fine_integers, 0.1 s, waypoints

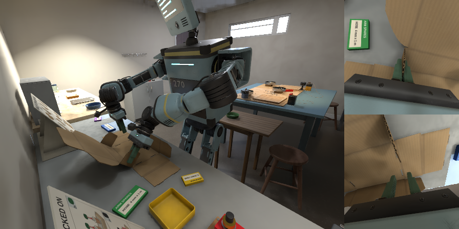R 463 -125 81, -19 -1 -98, -1 -100 1, 30. L 546 101 47, 64 0 -77, 0 -100 0, 2. Base. Camera 771 636 455, -62 -70 -36, -74 67 -4
46300,-12461,8146,31174,-228,-2990,3015,54642,10078,4703,29514,2,10646,225,0,0,0

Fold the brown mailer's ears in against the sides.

48684,-12525,6716,30931,-87,-4615,3022,54801,10124,4465,29605,28,10650,31,24,-2,1
